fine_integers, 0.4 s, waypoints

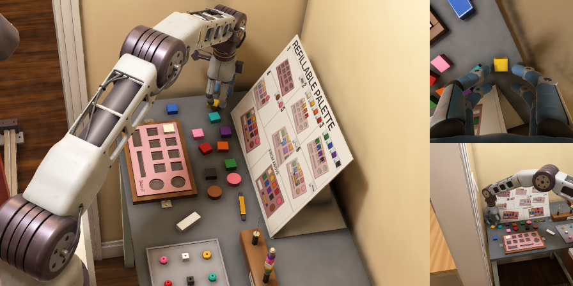R 769 577 45, 0 0 -100, 48 88 1, 36, tips 18 -26 147, 18 26 147, -18 26 147, -18 -26 147. Base. Camera 373 -773 1401, 19 65 -74, 98 -21 6
76905,57689,4469,7776,30416,85,3627,1842,-2611,14672,1842,2616,14667,-1842,2565,14700,-1842,-2598,14721,0,0,0

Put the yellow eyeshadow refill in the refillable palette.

76928,57694,1749,7768,30420,85,3647,1842,-2643,14668,1842,2625,14662,-1842,2554,14706,-1842,-2536,14795,0,-10,0
